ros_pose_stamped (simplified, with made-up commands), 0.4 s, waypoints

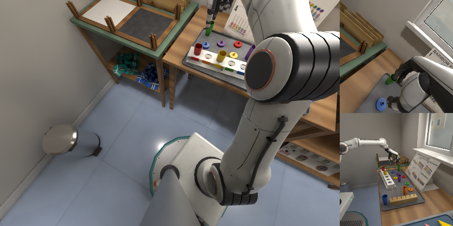R 643 461 134, 1 -2 -100, 96 30 0, 56, tips 21 28 176, 34 105 178, 9 105 178, -14 58 91, -31 56 81. Base. Camera -15 194 550, 28 23 -93, 63 -78 0
pose: {position: {x: 0.6425, y: 0.4605, z: 0.1343}, orientation: {x: 0.594, y: 0.805, z: -0.004, w: 0.009}}
gripper: {position: 0.0562}
thumb: {thumb_x: 0.0212, thumb_y: 0.0276, thumb_z: 0.1763}
index: {index_x: 0.0337, index_y: 0.1049, index_z: 0.1781}
middle: {middle_x: 0.0088, middle_y: 0.1053, middle_z: 0.1780}
ring: {ring_x: -0.0143, ring_y: 0.0583, ring_z: 0.0907}
little: {little_x: -0.0306, little_y: 0.0559, little_z: 0.0813}
base: {forward: 0.0000, left: 0.0000, turn_left: 0.000}

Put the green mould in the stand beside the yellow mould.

pose: {position: {x: 0.7064, y: 0.4770, z: 0.1070}, orientation: {x: 0.597, y: 0.802, z: 0.003, w: 0.001}}
thumb: {thumb_x: 0.0213, thumb_y: 0.0276, thumb_z: 0.1763}
index: {index_x: 0.0336, index_y: 0.1050, index_z: 0.1781}
middle: {middle_x: 0.0088, middle_y: 0.1054, middle_z: 0.1779}
ring: {ring_x: -0.0143, ring_y: 0.0573, ring_z: 0.0938}
little: {little_x: -0.0306, little_y: 0.0559, little_z: 0.0843}
base: {forward: -0.0001, left: 0.0001, turn_left: 0.000}
